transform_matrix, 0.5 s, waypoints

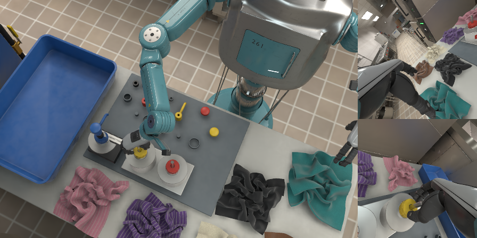R 619 -278 1069, -6 4 -100, 55 -83 -7, 34, tips 15 22 125, 24 71 125, 7 71 125. L 381 317 1244, 0 0 -100, -100 0 0, 96, tips 15 12 123, 21 -106 124, 4 -106 125. Base. Camera 868 -6 2198, -34 -16 -93, -43 90 0
right matrix: 0.831 0.553 -0.063 0.619 0.556 -0.830 0.040 -0.278 -0.030 -0.068 -0.997 1.069; gripper: 0.034; thumb: 0.015 0.022 0.125; index: 0.024 0.071 0.125; middle: 0.007 0.071 0.125
left matrix: 0.000 -1.000 0.000 0.381 -1.000 0.000 -0.001 0.317 0.001 0.000 -1.000 1.244; gripper: 0.096; thumb: 0.015 0.012 0.123; index: 0.021 -0.106 0.124; middle: 0.004 -0.106 0.125
base: 0.000 0.000 0.000

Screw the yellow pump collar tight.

right matrix: 0.191 0.978 -0.080 0.619 0.981 -0.192 -0.013 -0.278 -0.028 -0.076 -0.997 1.065; thumb: 0.015 0.023 0.125
left matrix: 0.001 -1.000 0.000 0.381 -1.000 -0.001 0.000 0.318 0.000 0.000 -1.000 1.243
